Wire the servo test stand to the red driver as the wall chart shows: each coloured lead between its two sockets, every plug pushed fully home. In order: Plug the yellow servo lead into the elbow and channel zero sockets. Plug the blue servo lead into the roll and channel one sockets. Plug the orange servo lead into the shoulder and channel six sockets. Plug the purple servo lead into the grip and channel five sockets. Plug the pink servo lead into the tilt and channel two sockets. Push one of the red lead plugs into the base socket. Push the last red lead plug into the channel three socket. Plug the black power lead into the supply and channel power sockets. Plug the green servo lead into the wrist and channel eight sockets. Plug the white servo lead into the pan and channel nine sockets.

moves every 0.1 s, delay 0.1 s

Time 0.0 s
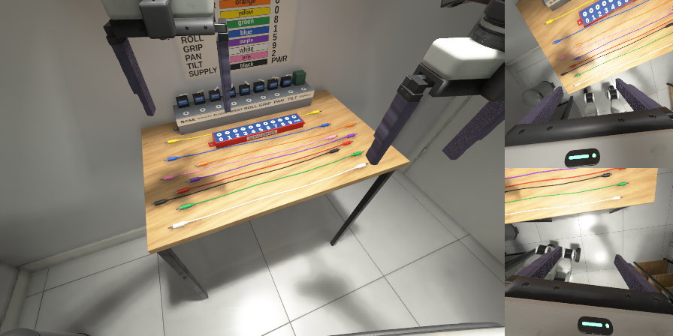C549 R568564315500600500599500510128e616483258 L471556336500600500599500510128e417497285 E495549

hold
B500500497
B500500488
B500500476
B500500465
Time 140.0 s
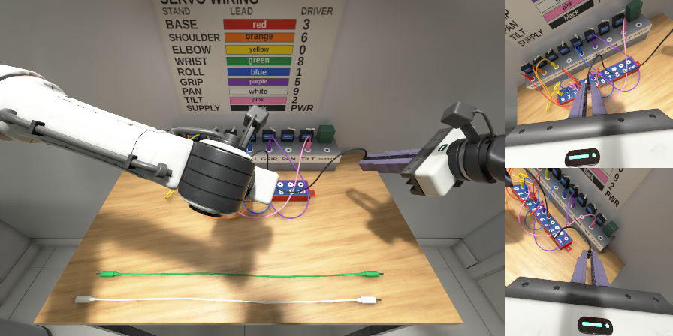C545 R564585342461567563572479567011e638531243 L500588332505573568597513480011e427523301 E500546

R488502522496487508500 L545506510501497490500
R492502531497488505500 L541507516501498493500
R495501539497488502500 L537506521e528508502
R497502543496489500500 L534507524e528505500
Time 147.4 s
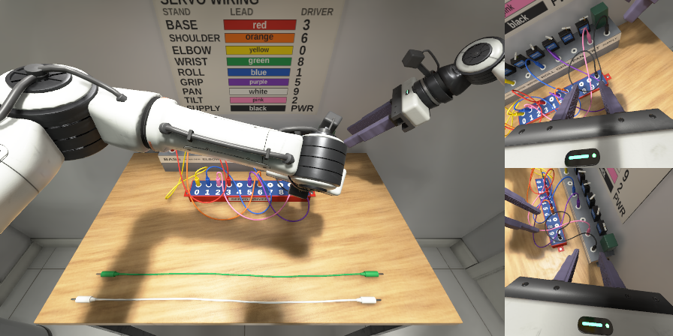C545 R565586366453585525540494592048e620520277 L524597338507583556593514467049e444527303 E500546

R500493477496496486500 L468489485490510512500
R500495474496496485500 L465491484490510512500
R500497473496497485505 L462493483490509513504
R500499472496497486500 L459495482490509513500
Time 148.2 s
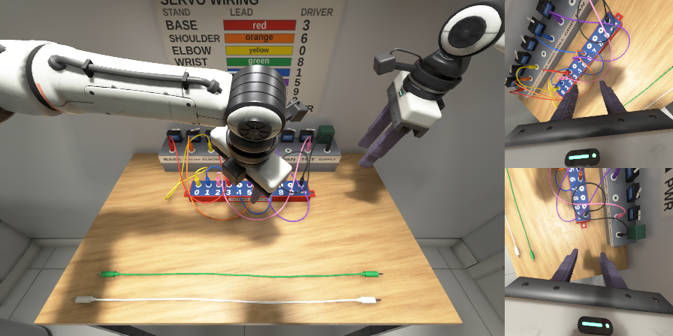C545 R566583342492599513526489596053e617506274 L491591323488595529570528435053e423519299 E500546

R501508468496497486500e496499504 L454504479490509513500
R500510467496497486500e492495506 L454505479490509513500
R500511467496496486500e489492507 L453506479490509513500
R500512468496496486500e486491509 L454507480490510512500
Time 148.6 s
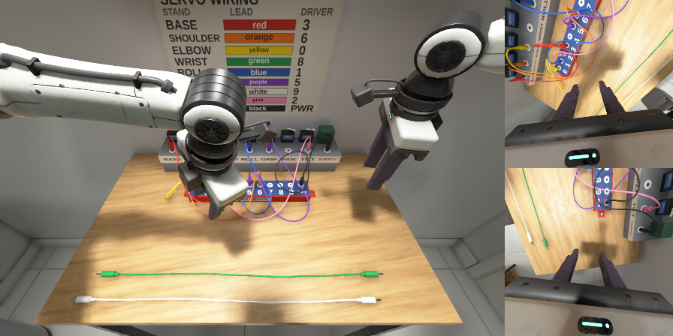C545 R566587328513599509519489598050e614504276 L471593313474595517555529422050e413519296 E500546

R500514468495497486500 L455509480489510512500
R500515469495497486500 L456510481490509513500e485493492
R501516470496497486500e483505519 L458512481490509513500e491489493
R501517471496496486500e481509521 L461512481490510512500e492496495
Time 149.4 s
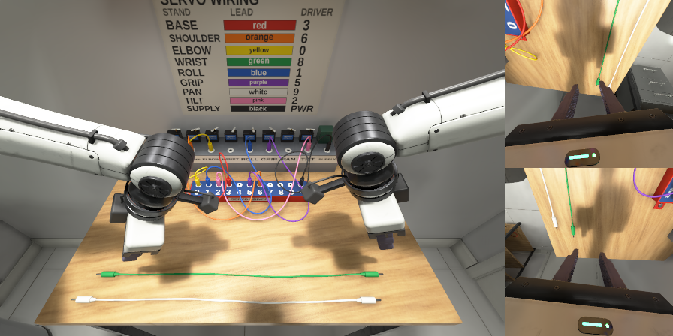C545 R567601303553585502505494600050e593506293 L436603297445583501520515403050e405518291 E500546

R500525479497497487500 L471521487491509511500e504513505
R500524481497497489500 L475521488492508510500
R500521485497498492500 L481518491494506508500
R500516491498498494500 L487513494496504505500
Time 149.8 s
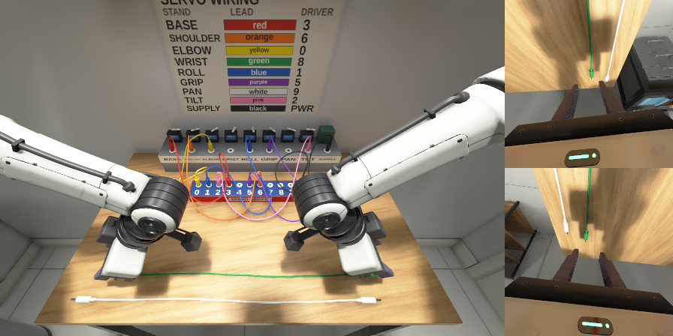C545 R567612294568574502499499600050e578515301 L424612291432573499505503400050e406524294 E500546

R500509495 L492508497497503503500
hold
R500501499
hold
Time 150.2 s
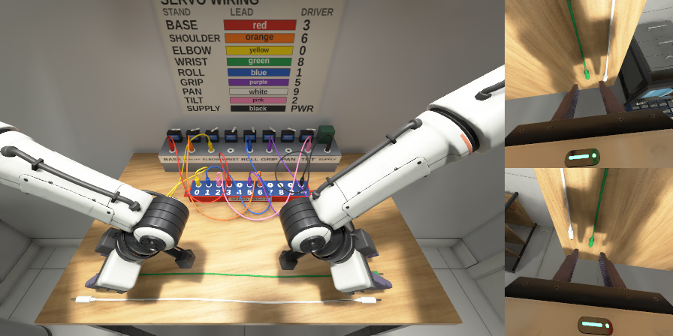C545 R567615292571571502498500600050e575518302 L421615290429571499501500400050e407525294 E500546

hold
R499503501500500500477 L501503500500500500478
R499506501500500500471 L501507500500500500471
R499510501 L501511501500501500500
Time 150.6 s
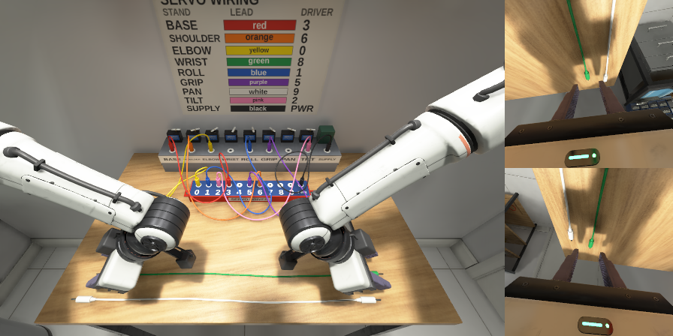C545 R567616292570571502498500600047e575519302 L421617290429571499502500400044e407527295 E500546

R499512502 L501512501
R499512501 L501511500
R500510500 L500510500
R500508500 L500508500
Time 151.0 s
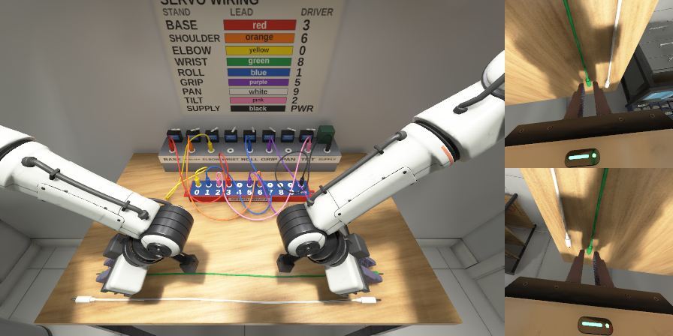C545 R567621292571571502498500600021e573523303 L421622290429571499501500400021e409530296 E500546

R500507500 L500507500
R500505500500500500500 L500505500
R500503500 L500503500
hold
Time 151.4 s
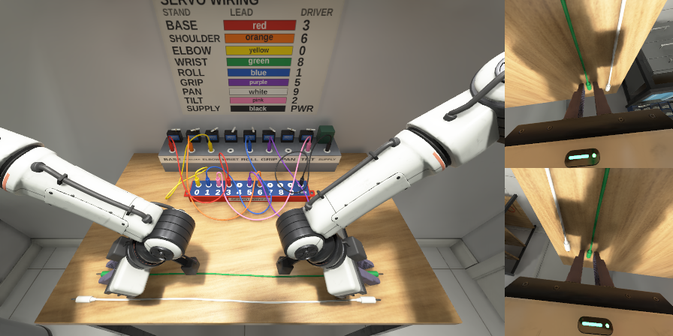C545 R567623292571571502498500600021e573524304 L421623290429570500501500400021e409531296 E500546

hold
R500502500500500500479 L500504500500500499479
hold
hold
hold
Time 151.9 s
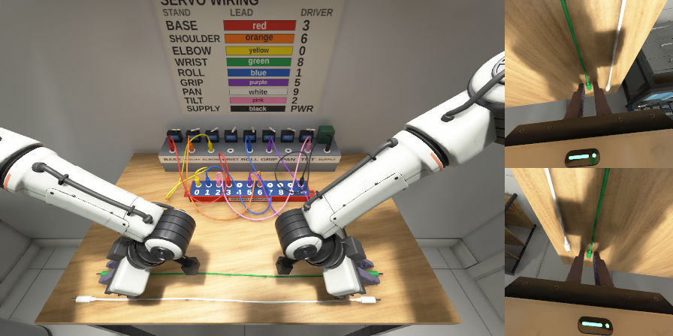C545 R567623292571570502498500600021e572524304 L422623290429570500501500400011e409531296 E500546

hold
hold
hold
hold
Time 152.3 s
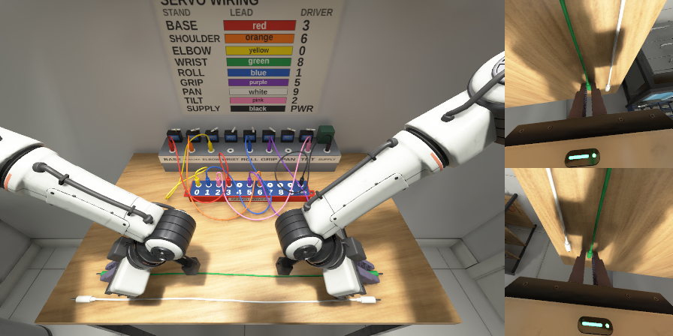C545 R567623292571570501498500600011e572524304 L422623290429570500501500400011e409531297 E500546

hold
hold
R499498502 L500499501
R498492502 L501494501
R498484501501501501500 L503485502502500499500
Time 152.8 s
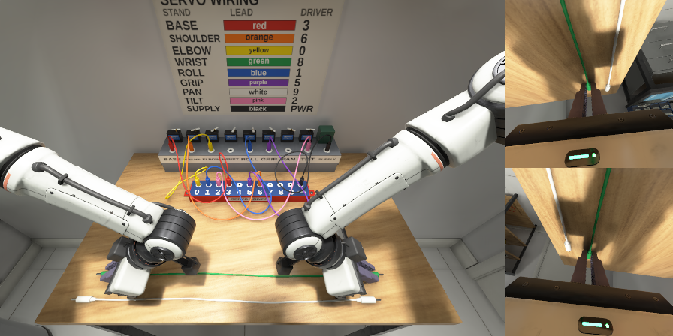C545 R567622292571571502498500600010e573523304 L422623290429571500501500400011e409530296 E500546

R497479501502501503500 L505479504504500498500
R497479504504501505500 L507478508507498497500
R496480508506502507500 L508480512511497495500
R497482512508503509500 L509483517514497494500e494483494
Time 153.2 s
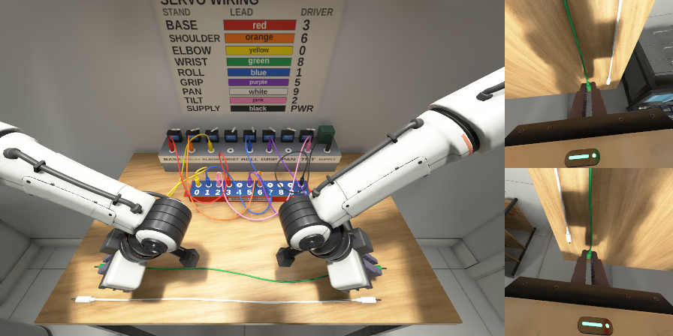C545 R565614294566575504500495600010e579515301 L424614293432573505502508400011e406524294 E500546

R497485514510503510500e523479486 L509486520516497493500e494485494
R498487514510503511500e524481485 L509488521517497492500e492488493
R497487514510503511500 L509488521518497492500
R497487515510504511500 L509487521518496492500
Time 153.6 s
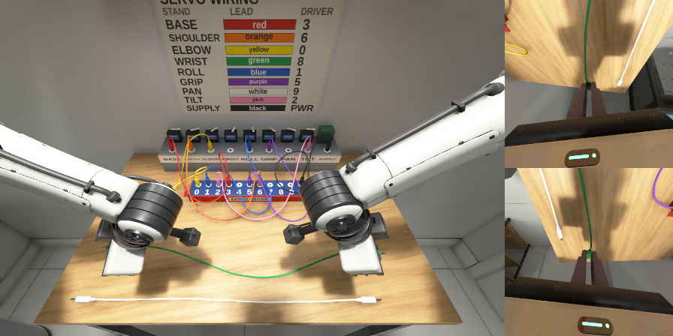C545 R564607299554583512506481598010e590507294 L428608301440577520509532406011e403518291 E500546

R498487515510504511500 L509487521518496491500
R498486515511503512500 L509487521517497491500
R498485515511503512500 L509487521517497492500
R498486515510503511500 L509486521517497492500
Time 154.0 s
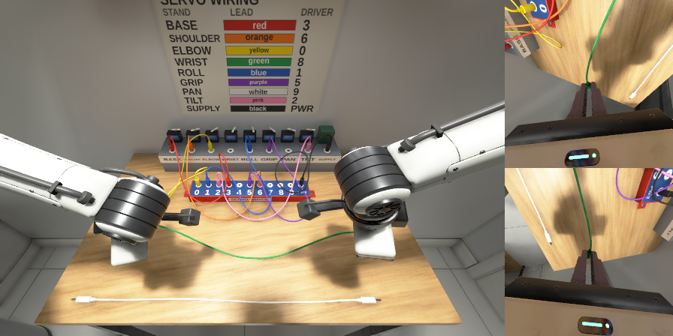C545 R563601306539589524516468593010e603504286 L432602311448577538520554418011e400516288 E500546

R498486516510504511500 L509486521517496491500
R497487516510505511500 L509487520516496490500
R497487515510505511500 L509487520515496489500
R498488516510506512500 L509488519513496488500
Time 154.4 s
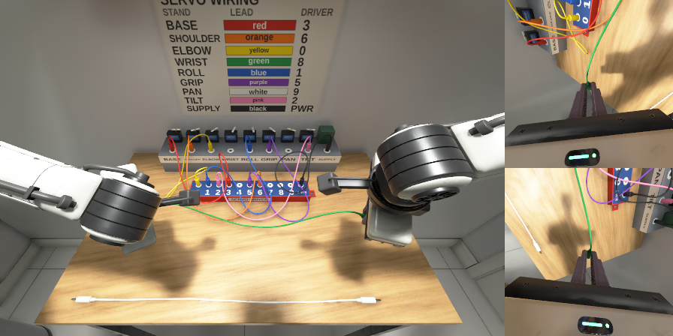C545 R561595313526590535528459587010e613504277 L436596320456572554533569435011e397516286 E500546

R498489517510508512500 L509489517512496486500e487499490
R497490516510509512500 L510489517510497484500
R497490516509510512500e513506487 L510490517509497483500
R498490516509510513500e512507487 L509490516509497482500
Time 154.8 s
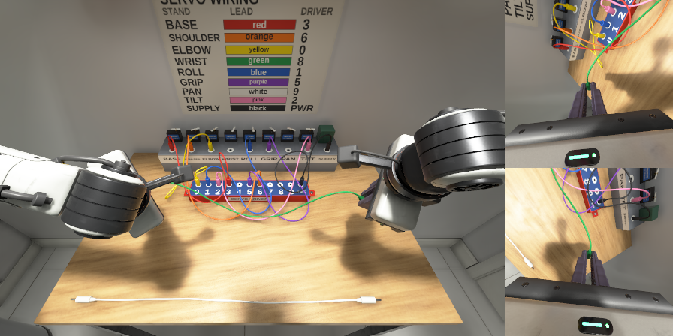C545 R560590320514588545546454576010e621507271 L440591328468570564552569450011e391516281 E500546

R498491517509510513500e511508489 L510490516509497482500
R498491516509510513500 L511489516508497483500
R497491516509511513500 L511490516508497483500
R494492515509511513500 L514491513507497483500
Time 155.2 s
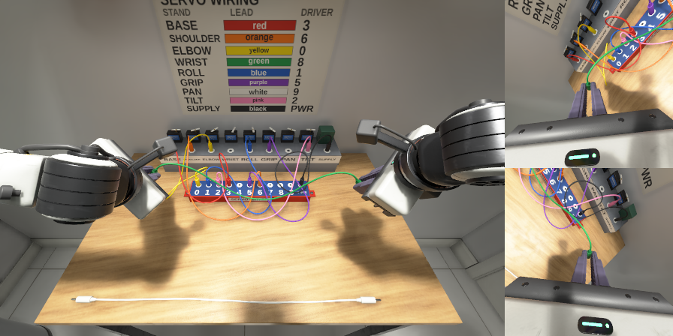C545 R559586327505583555566456561010e625511266 L444587335482568571571559461011e384520275 E500546

R489494514508511512500 L517492511506498483500
R483497511507511513500 L524494507505500483500
R477500509506511514500 L530497504503501484500e502506504
R472503506505511515500 L535500502501503485500e505503507
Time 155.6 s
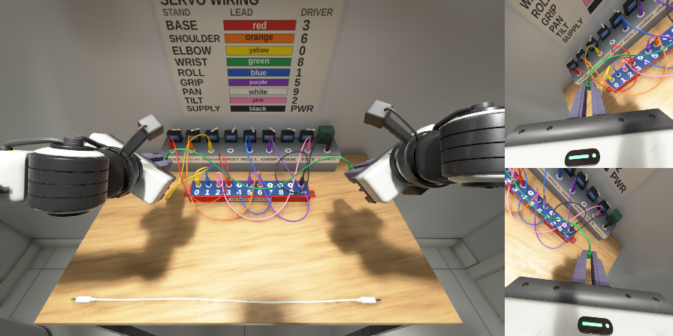C545 R553584333499577564583465543011e623513271 L453584339497564577585542468011e383523275 E500546

R469505504504510515500 L539501501499506486500
R467506502503509515500e480503524 L539502502498509486500
R467506501502508514500 L539502505498511487500
R469506502501507513500 L535502510497513489500
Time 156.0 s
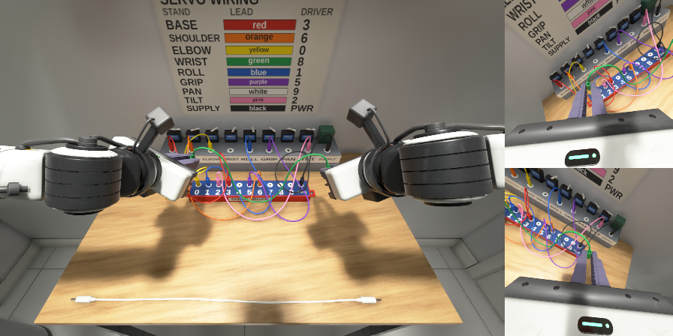C545 R540586334493573568595483528011e615515281 L469584340518564575588523459011e385525278 E500546

R472507505501506512500 L531502516496514490500
R476506511501504509500 L523502525496514493500e501498501
R480506517500502506500 L515503534495513496500e506491505
R484507522500501503500 L508502542495512498500e512486509
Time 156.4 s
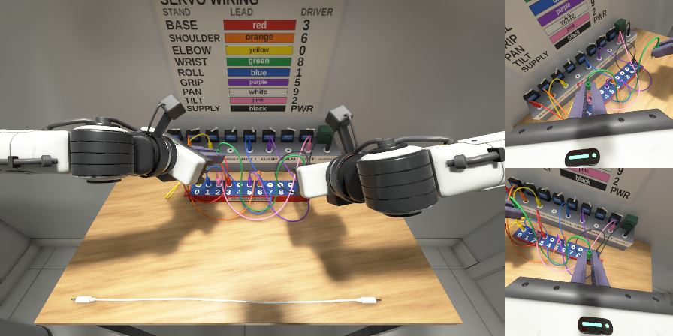C545 R528589337487571569598498520011e607519289 L481585349540564565580510441011e387525279 E500546

R488509524 L503503545496511499500
R490514523500500501500e487507510 L500505543496509500500
R492520520e487510510 L499508538496507501500
R494525514e490515509 L499513528497504501500
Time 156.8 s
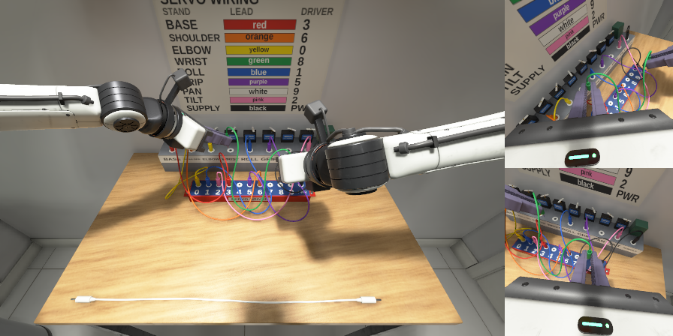C545 R522594347487571569598500519011e601522293 L483587367550568553571504429011e395521286 E500546

R496529508e491518508 L498518518497502500500
R498527504 L498519510498501500500
R499522502 L499516506
R500515501 L500512503499500500500
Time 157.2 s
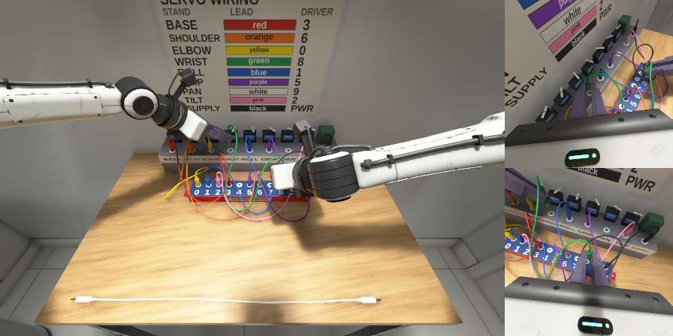C545 R521606351487571569598500519011e599529296 L482595374552570549568501427011e398527289 E500546

R500509500 L500508501
R500504500
R500501500 L500501500
hold
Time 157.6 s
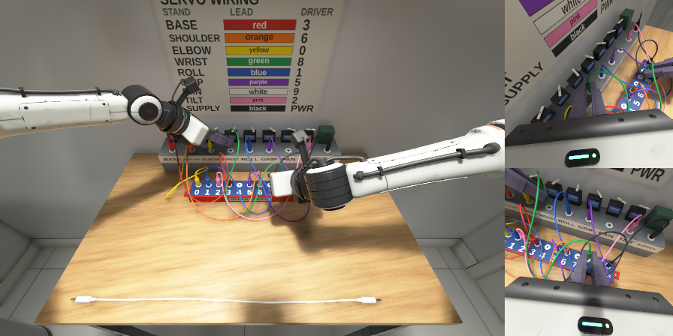C545 R521609351486571569598500519011e598531296 L482598375552571548568500427011e398529290 E500546

hold
R500502500 L500502500
R500504500 L500504500
R500507500 L500507500
R500508500 L500508500
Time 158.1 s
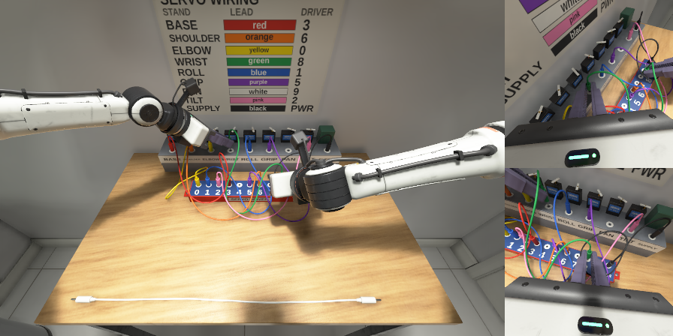C545 R521611351486571569598500519011e598532297 L482599375552571548568500427011e399529290 E500546

R500507500 L500507500
R500506499 L500506500
R500505499 L500506501
hold
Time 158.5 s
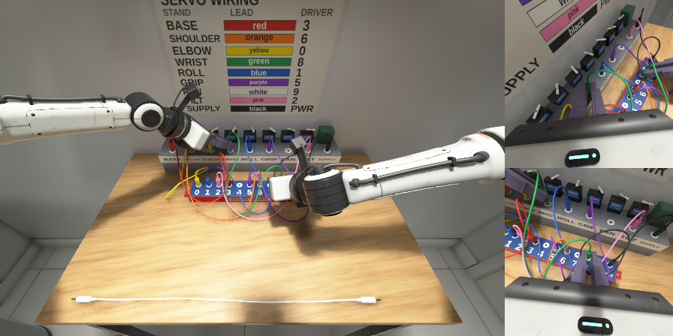C545 R521613351486570570598500519011e598534297 L482601375552570548568500427011e399531290 E500546

hold
R500505500 L500505500
R500508500 L500508500
R500511500e496502502 L500512500
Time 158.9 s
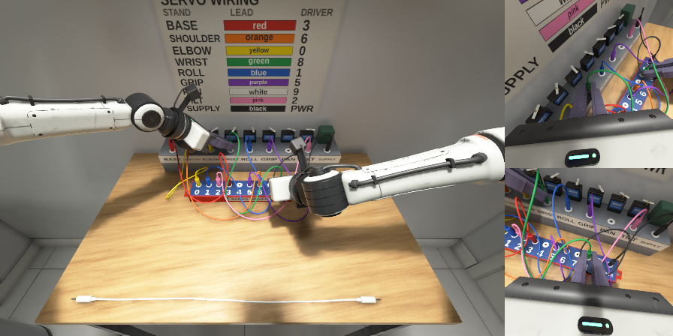C545 R521613351486570570598500519011e598535297 L482602376552570549568500427011e399531291 E500546

R500514500 L500515500
R500514500 L500516500
R500512500 L500513500
R500510500 L500512500
